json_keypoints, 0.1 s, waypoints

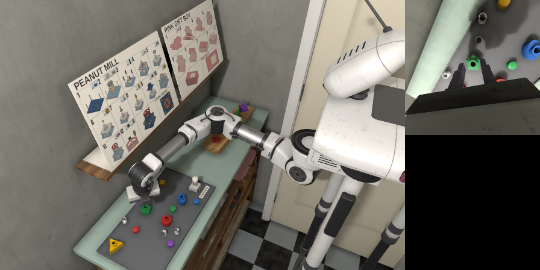R 749 249 65, 19 -18 -97, -69 -72 0, 35. Base. Camera 233 817 1015, 34 -69 -64, -90 -44 1
{"arm": {"points": [726.5, 270.8, 180.7, 768.0, 268.8, 64.8, 730.0, 229.4, 64.8]}, "base": [0.0, 0.0, 0.000]}

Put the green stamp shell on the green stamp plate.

{"arm": {"points": [726.7, 271.2, 166.0, 768.3, 269.3, 50.2, 730.2, 229.9, 50.2]}, "base": [0.0, -0.1, 0.000]}
